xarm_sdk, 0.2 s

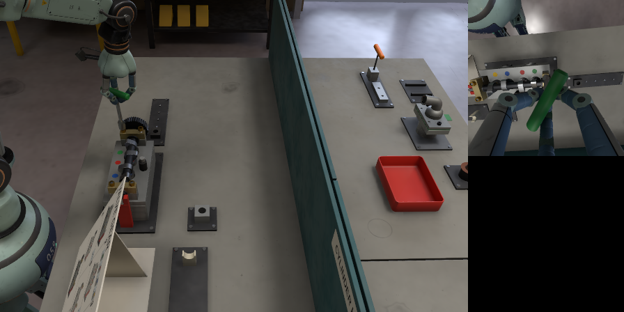R 262 257 254, -12 1 -99, 58 81 -7, 4, tips 0 -12 146, 10 6 147, -5 4 146. Base. Camera 497 -758 977, 6 73 -68, 100 -6 3
arm.set_servo_cartesian([262.5, 257.3, 254.3, -176.2, -5.9, 143.9])
arm.set_gripper_position(23)
arm.move_thumb(0.0, -11.6, 146.5)
arm.move_index(9.6, 5.9, 146.6)
arm.move_middle(-5.3, 4.3, 145.8)
base.move(0.0, 0.0, 0.0)

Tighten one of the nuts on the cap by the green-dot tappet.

arm.set_servo_cartesian([262.8, 258.2, 254.4, -176.0, -6.1, 159.2])
arm.set_gripper_position(0)
arm.move_thumb(1.0, 2.2, 138.8)
arm.move_index(-1.1, -6.0, 138.5)
arm.move_middle(-0.8, -0.5, 143.1)
base.move(0.0, 0.2, 0.0)
